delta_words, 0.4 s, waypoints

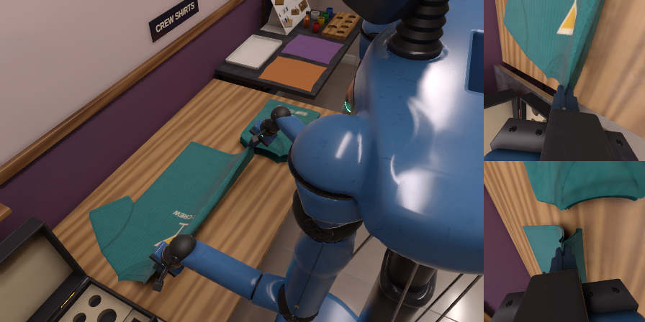R 6 1016 1126, -48 83 26, 73 55 -40, 4. L -288 1017 580, -48 84 26, 74 55 -40, 4. Base. Camera 1144, -2 70 71, 100 3 0

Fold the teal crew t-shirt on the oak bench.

R right 3 down 3 near 1 tipaway 0 open 1 L right 2 down 3 near 2 tipaway 0 close 4
